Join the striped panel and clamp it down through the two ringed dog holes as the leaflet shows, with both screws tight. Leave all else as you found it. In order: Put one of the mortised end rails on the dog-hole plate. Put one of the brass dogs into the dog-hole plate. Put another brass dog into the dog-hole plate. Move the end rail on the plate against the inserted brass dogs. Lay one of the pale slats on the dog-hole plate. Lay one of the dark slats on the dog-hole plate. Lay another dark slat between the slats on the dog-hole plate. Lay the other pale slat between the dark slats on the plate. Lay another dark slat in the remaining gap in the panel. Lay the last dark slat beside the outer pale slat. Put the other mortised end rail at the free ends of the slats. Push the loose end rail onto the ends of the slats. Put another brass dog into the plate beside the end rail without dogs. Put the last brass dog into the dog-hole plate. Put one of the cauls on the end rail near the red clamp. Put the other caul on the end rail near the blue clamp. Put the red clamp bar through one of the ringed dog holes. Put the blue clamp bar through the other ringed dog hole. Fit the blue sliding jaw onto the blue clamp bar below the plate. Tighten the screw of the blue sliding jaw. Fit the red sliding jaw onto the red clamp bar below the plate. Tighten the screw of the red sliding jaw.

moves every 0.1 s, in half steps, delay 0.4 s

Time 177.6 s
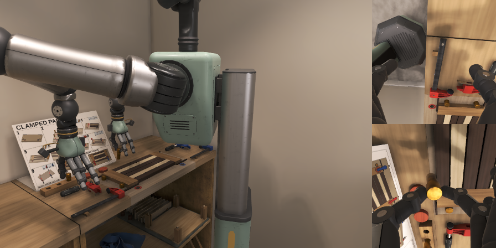C515 R419615565497600502581503441015t500483644i523579645m500516646r477579645e473513605 L405602449500600499419500558099t500559645i523398629m500442646r477398629e404502382

R578508585502500502500
R578508585502500500500
R578506585498500494500
R574502585493500485500
R569502583487500481500
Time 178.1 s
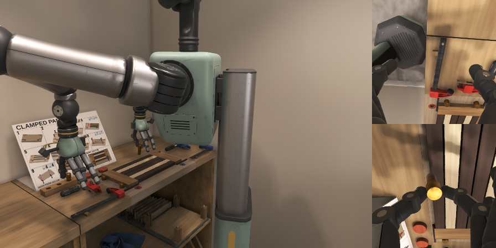C515 R439617587496600503581505442015t500483644i523579645m500516646r477579645e501519613 L405602449500600499419500558099t500559645i523398629m500442646r477398629e404502382

R552510564489500483500
R531520538493500487500
R515514517
hold
hold
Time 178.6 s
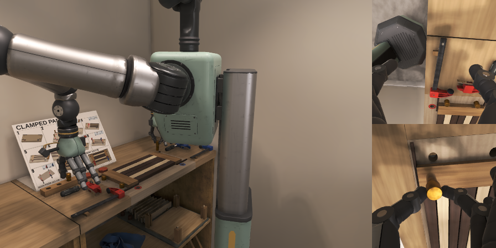C515 R461620612507600495581491442015t500483644i523579645m500516646r477579645e525527612 L405602449500600499419500558099t500559645i523398629m500442646r477398629e404502382

hold
hold
hold
R500496496
hold
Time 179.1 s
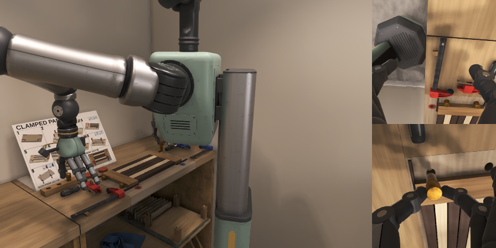C515 R463622614510599493581488442015t500483644i523579645m500516646r477579645e524526612 L405602449500600499419500558099t500559645i523398629m500442646r477398629e404502382

R500496496
hold
hold
hold
R502508494502498498500
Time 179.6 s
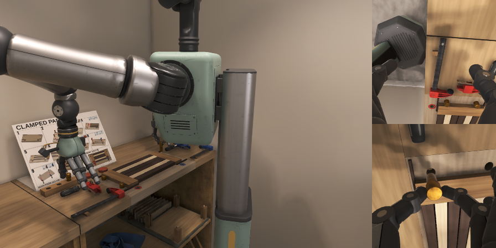C515 R463622614510599494581488442015t500483644i523579645m500516646r477579645e524526612 L405602449500600499419500558099t500559645i523398629m500442646r477398629e404502382

R505516492504498498500
R504518494504500498500
R502516496
R502514496
R502514498
R502508498
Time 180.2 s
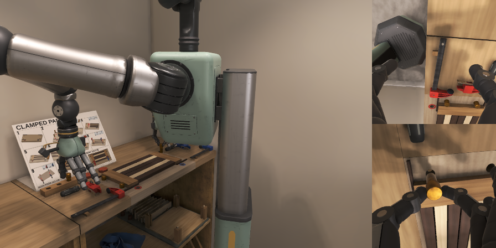C515 R463625613511599495581489442015t500483644i523579645m500516646r477579645e522526612 L405602449500600499419500558099t500559645i523398629m500442646r477398629e404502382

hold
hold
hold
hold
hold
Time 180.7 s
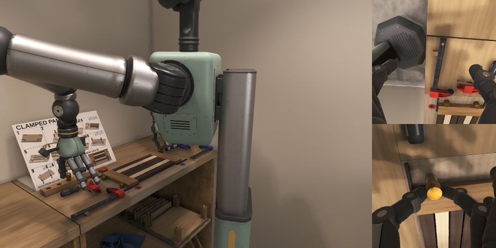C515 R463629613511599496581489442015t500483644i523579645m500516646r477579645e521526612 L405602449500600499419500558099t500559645i523398629m500442646r477398629e404502382

hold
R502496496
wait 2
R502514498
R500530498498502500500
R500534498
R502530498
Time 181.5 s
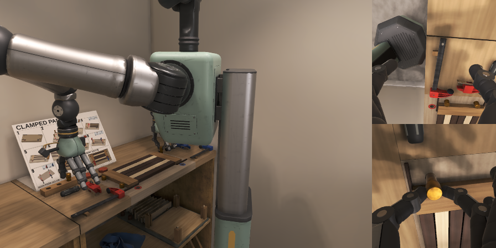C515 R463629613511599496581489442015t500483644i523579645m500516646r477579645e521526612 L405602449500600499419500558099t500559645i523398629m500442646r477398629e404502382

R502518498
R502504498500500502500
hold
hold
Rt500517493m500475488
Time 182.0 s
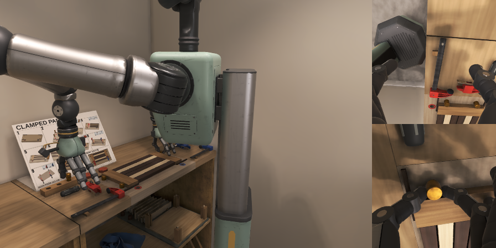C515 R463637613511599495580488441015t500483644i523579645m500516646r477580645e517526613 L405602449500600499419500558099t500559645i523398629m500442646r477398629e404502382

R500500496t500506498m500491497
Rt500499500m500500501r500499500
Rm500501500r500499500
Rt500499500
R502498498t500499500m500500499r500500501
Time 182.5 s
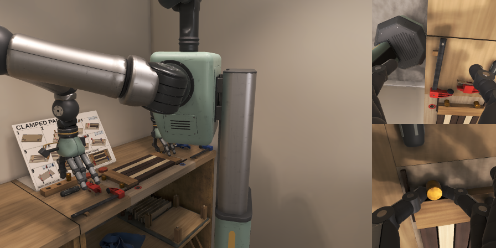C515 R463637613511599494580488441016t500483644i523579645m500516646r477580644e517526613 L405602449500600499419500558099t500559645i523398629m500442646r477398629e404502382

Rt500497500m500502500r500499501
R502492498t500493500i500508496m500506500r500505497
R502466498i500514492m500506500r500514491
R498440494i500513492r500518488
R482426473502500502500i500511493m500502500
R461428447i500509493r500509493
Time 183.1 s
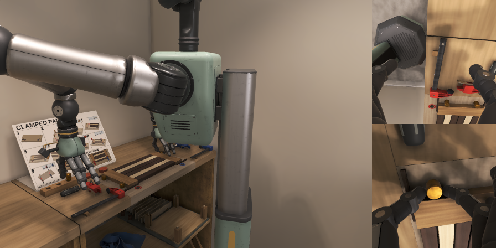C515 R463637613511599495580488442024t500478645i523581644m500520646r477581644e517526613 L405602449500600499419500558099t500559645i523398629m500442646r477398629e404502382

R443448424502500502500i500509493
R432470411502500502500r500503497
R428480405502500504500
R428482405502500504500r500501499
R430482405502500504500i500501499
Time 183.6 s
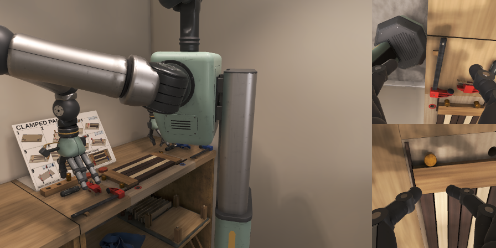C515 R455620603509600496580491441033t500474645i523599633m500524646r477601631e516524613 L406602449500600499419500558099t500559645i523398629m500442646r477398629e404502382

R430482405502500504500
R428480405502500504500e393480477
R428482405502500504500e388466464
R426484407502500504500e391468457
R424488409502500504500e393480447
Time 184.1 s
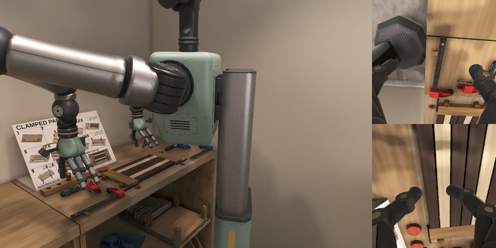C515 R434616578505600499581495441033t500474645i523602630m500524646r477602629e490520612 L405602449500600499419500558099t500559645i523398629m500442646r477398629e404502382

R424494411502500504500e396480437
R420498412e397474425
R418502414e405484421
R416508414500498502500
R415514416
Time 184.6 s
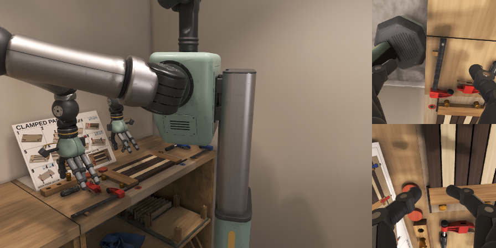C515 R412613552502600500581499441033t500474645i523603629m500524646r477602629e460513598 L405602449500600499419500558099t500559645i523398629m500442646r477398629e404502382

R415516420500500502500
R415514422
R421514425
R436512438
R455508455502500504500
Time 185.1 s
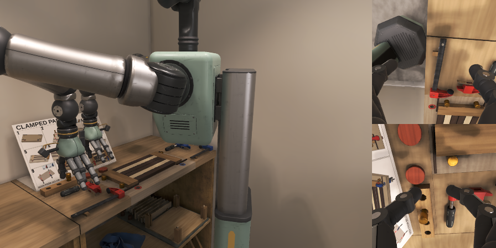C515 R390615531502600500581499441033t500474645i523603629m500524646r477602629e440512580 L405602449500600499419500558099t500559645i523398629m500442646r477398629e404501382

R475502478
R496500496500500502500
R504498502
hold
hold
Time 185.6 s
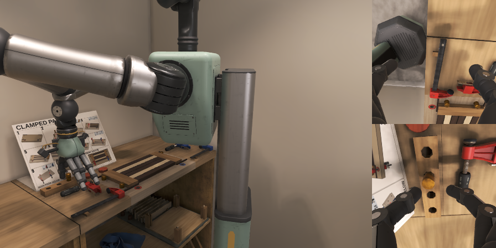C515 R372619514501600501581500441033t500474645i523603629m500524646r477602629e426517556 L405602448500600499419500558099t500559645i523398629m500442646r477398629e404501382

hold
R504500502
R504500504
hold
hold
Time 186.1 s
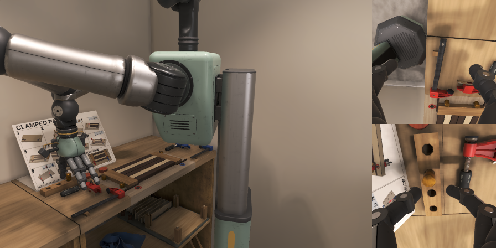C515 R372619514500600501581500441033t500474645i523603629m500524646r477602629e426518555 L405602449500600499419500558099t500559645i523398629m500442646r477398629e404501382

hold
R498518506500500498500
R493536510
R494538506
R498530502
R502516500
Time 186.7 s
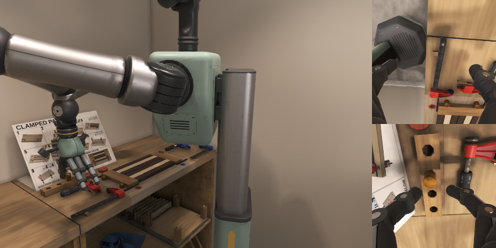C515 R372619515500600501581500441033t500474645i523603629m500524646r477602629e426518555 L405602449500600499419500558099t500559645i523398629m500442646r477398629e404501382

R504504500
hold
hold
Rt500501500m500499500
Rt500505500m500495500
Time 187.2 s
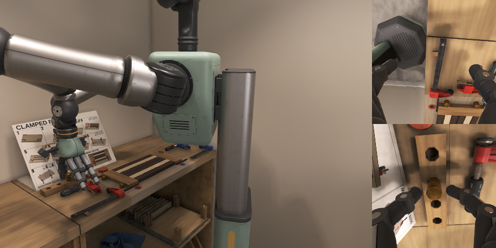C515 R371627516501600501581499441033t500474645i523603629m500524646r477602629e425523553 L405602449500600499419500558099t500559645i523398629m500442646r477398629e404501382

Rt500508500m500492500
Rt500505500m500499500
Rt500507498i500498502m500490497r500498502
Rt500501500i500500499m500499500r500501500
Rm500496501
Rt500508498i500499501m500489496r500499501
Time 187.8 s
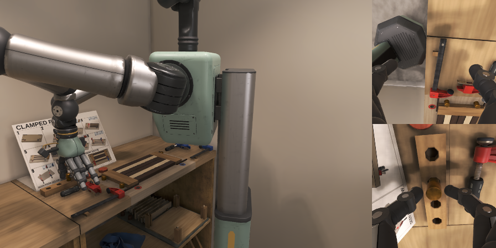C515 R371627516501600501581500441023t500478645i523603629m500519647r477602629e425523553 L405602449500600499419500558099t500559645i523398629m500442646r477398629e404501382

Rt500517493i500498502m500475488r500496504
Rt500525488i500496503m500465479r500493506
R504494502i500493505m500467480r500492506
R504470502t500525488i500493505m500466480r500493505e498478496
R504444502t500524489i500493505r500494505 Le498502502
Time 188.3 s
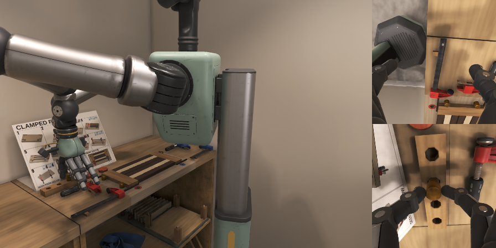C515 R371627516501600501581500441018t500480644i523599632m500517647r477602630e425523553 L405602449500600499419500558099t500559645i523398629m500442646r477398629e404501382

R506428502500502500500i500493504m500465480r500493504
R515426509i500493504r500493504e509456515
R542442529500500500500i500494503r500494504
R579476553i500493503r500493503
R594494566
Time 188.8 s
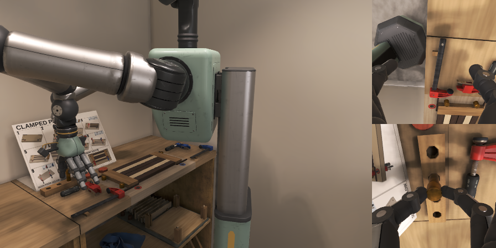C515 R371621516501600501581500441015t500483644i523592638m500516646r477592638e425519554 L405602449500600500419500558099t500559645i523398629m500442646r477398629e404501382

R598502569i500494503r500497501
R596504565498500500500r500497501
R598506563
R598506559500500500500
R598508557502500502500e572500565
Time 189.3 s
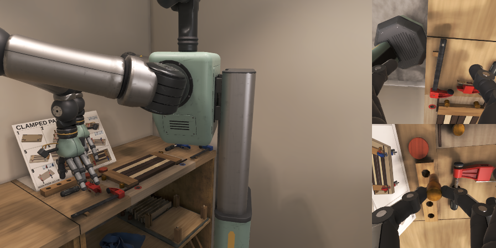C515 R387611528501600501581500441015t500483644i523580644m500516646r477580644e438511577 L405602449500600500419500558099t500559645i523398629m500442646r477398629e404502382

R598508557
R600506559502500500500
R600508557502500500500
R598508557502500502500
R596506557
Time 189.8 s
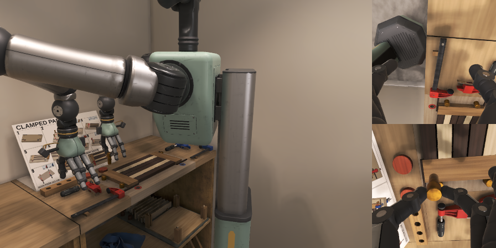C515 R411613543499600501581502441015t500483644i523577645m500516646r477578644e454512594 L405602449500600499419500558099t500559645i523398629m500442646r477398629e404502382

R598506557
R599508555502500502500
R599508555
R597508555502500502500
R593508554
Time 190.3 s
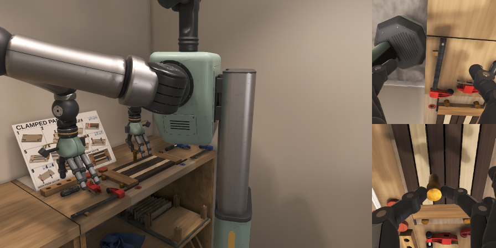C515 R441616561497600503581504441015t500483644i523577645m500516646r477578644e491518612 L405602449500600499419500558099t500559645i523398629m500442646r477398629e404502382

R592508556500500500500e652516468
R590506562e637482457
R583502572498500494500e609464459
R569500573497500492500e571458465 Le500498504
R550510556496500494500e540470479
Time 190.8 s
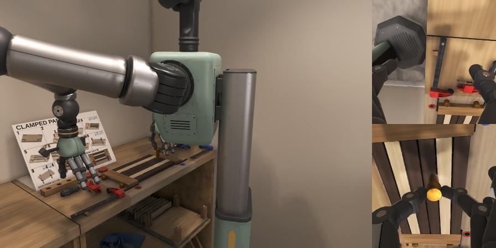C515 R468618577495600503581506441015t500483644i523577645m500516646r477578644e535527609 L406602449500600499419500558099t500559645i523398629m500442646r477398629e404502382

R532520536498500496500e515488491
R513512515
hold
R502498496500500500500
hold
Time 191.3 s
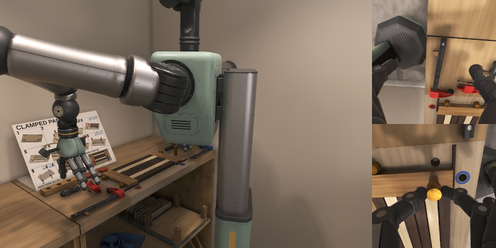C515 R487621595500600501581500441015t500483644i523577645m500516646r477578644e553519601 L406602449500600499419500558099t500559645i523398629m500442646r477398629e404501382

R502498498
R504498496500500498500
R506500496
R506506496
R504514496
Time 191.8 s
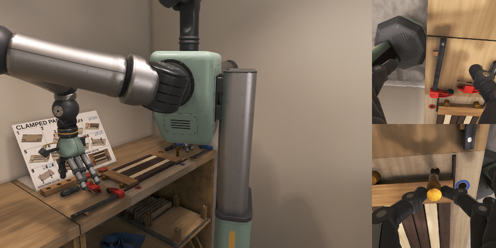C515 R488622596500600500581500442015t500483644i523577645m500516646r477578644e554519601 L405602449500600499419500558099t500559645i523398629m500442646r477398629e404501382

R502516496
R502516498
R502516498
R500514498
hold
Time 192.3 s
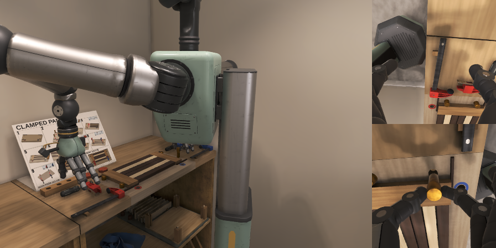C515 R489625596501600500581499441015t500483644i523577645m500516646r477578644e552519601 L405602449500600499419500558099t500559645i523398629m500442646r477398629e404501382

hold
R502498496
hold
R502500498
R500514498
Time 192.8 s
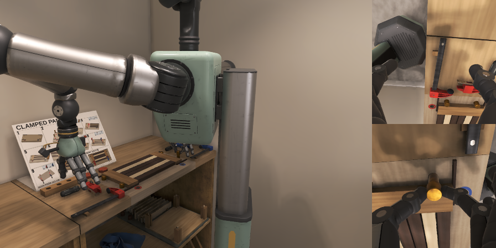C515 R489629596501600500581499442015t500483644i523577645m500516646r477578644e551519602 L405602449500600499419500558099t500559645i523398629m500442646r477398629e404501382

R500530498
R502534498
R502530498
R500516496500500500500
hold
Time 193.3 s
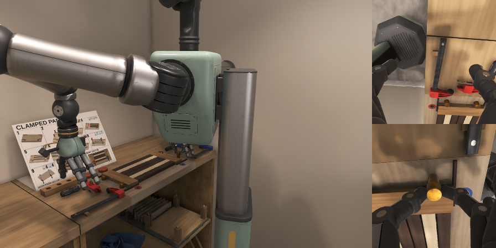C515 R489630596501600500581499442015t500483644i523577645m500516646r477578644e550520603 L405602449500600499419500558099t500559645i523398629m500442646r477398629e404501382

hold
R502500496t500518493m500472486
Rt500506498m500490496
Rt500499500m500500501
Rm500501500
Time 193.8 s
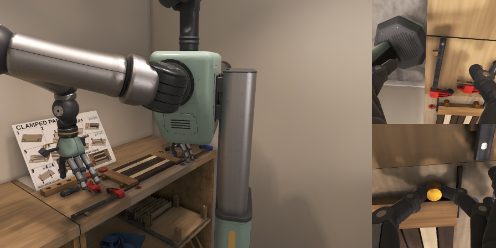C515 R489637596502600500581499442015t500483644i523577645m500516646r477578644e546520605 L405602449500600499419500558099t500559645i523398629m500442646r477398629e404501382

hold
Rt500500499m500500499
R502498498t500498500i500502499m500503500r500502499
R502492498t500493500i500509495m500508500r500509496
R502468498t500487500i500516491m500512500r500513493e519504491
R496444496500498500500t500486500i500517490m500512500r500514492
R475434486500488500500t500488501i500515490m500511501r500513491
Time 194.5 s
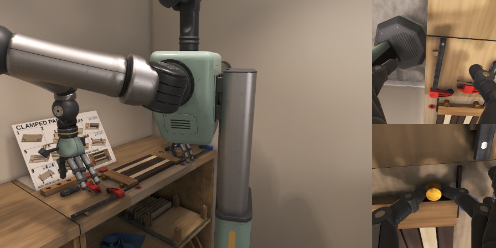C515 R489637596502600500581499442020t500480644i523577645m500518646r477578644e546521605 L405602449500600499419500558099t500559645i523398629m500442646r477398629e404501382

R450438475500476498500i500510492r500511492
R422464463500466498500i500507495m500504500r500508494
R405492455500458498500r500505496
R399506451500454498500
R399506451500454500500i500501499
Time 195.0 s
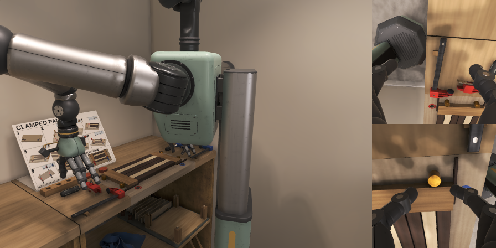C515 R485625594502600500585499447049t500466645i523597634m500533647r477595635e546521605 L406602449500600499419500558099t500559645i523398629m500442646r477398629e404501382

R403506451500456500500r500502498
R403504449500456500500
R401504449500456500500e368516491
R399506453500456500500e371506481
R399506453500456500500e374498471
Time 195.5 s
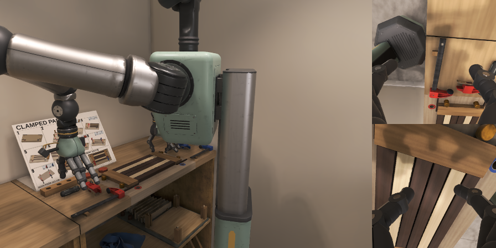C515 R458624582503600501599497485054t500463645i523602629m500535646r477600631e512527613 L405602449500600499419500558099t500559645i523398629m500442646r477398629e404501382

R401506451500454500500e376492462
R401504453502454500500e383484454
R401504453502456500500e391488447
R403504453500458500500e400494441
R409504456500460500500
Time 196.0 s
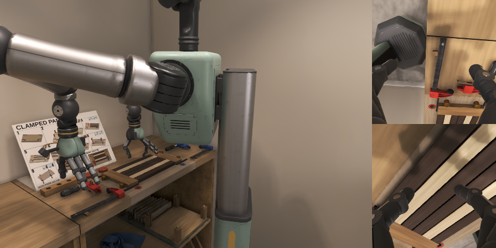C515 R432626570504600501597496523054t500463645i523603629m500535646r477601631e484528610 L405602449500600499419500558099t500559645i523398629m500442646r477398629e404501382

R426502465500466500500
R446502472500476502500
R475502486500488502500
R494498496
hold
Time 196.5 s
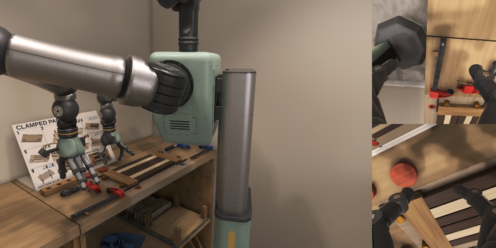C515 R405628558504600503579495561054t500463645i523603629m500535646r477601631e455526595 L405602449500600499419500558099t500559645i523398629m500442646r477398629e404501382

hold
R498520502
R494540502502500500500
R496540500502500498500
R498530500
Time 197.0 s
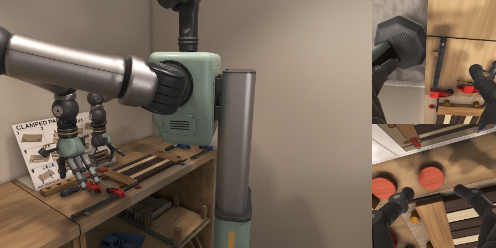C515 R397629555503600503572495570054t500463645i523603629m500535646r477601631e449526590 L406602449500600499419500558099t500559645i523398629m500442646r477398629e404501382

R500514500
R504504498
hold
hold
Rt500502500m500499500r500502498
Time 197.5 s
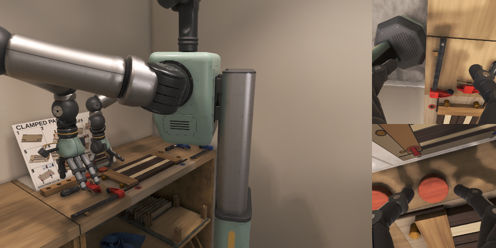C515 R396637555505600504572494569054t500463645i523603629m500535646r477601631e446530587 L405602449500600499419500558099t500559645i523398629m500442646r477398629e404501382

Rt500505500m500495500
Rt500509500m500492500
R502498500t500501500m500499500
Rt500505499i500498502m500494499r500501499
Rt500509498i500494505m500488497r500499501
Rt500511497i500494505m500484496r500495504
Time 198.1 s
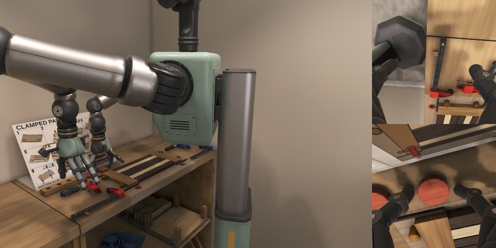C515 R396638555504600504572494569050t500465645i523603629m500533646r477600632e446531588 L405602449500600499419500558099t500559645i523398629m500442646r477398629e404501382

Rt500510498i500494505r500493505
R502492498t500510498i500494505m500487497r500493505
R502468498i500493505r500493505
R506444494500500502500i500493505r500493504
R532444476i500493504m500486497r500494504e511466513
